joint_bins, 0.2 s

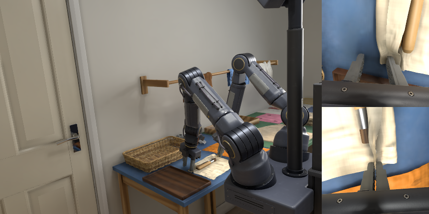R joints -22 49 -27 119 15 -5 -100, 470 -181 28, 36 0 -93, 93 -3 36, 3. L joints -23 58 -5 98 -52 24 -25, 509 38 22, 26 0 -97, -97 3 -26, 40. Torso joints 524. Base. Camera -471 996 631, 75 -63 -20, -65 -76 -9

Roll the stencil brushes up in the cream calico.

131 127 133 137 126 110 129 10 126 127 126 131 127 126 131 92 128 128 128 128
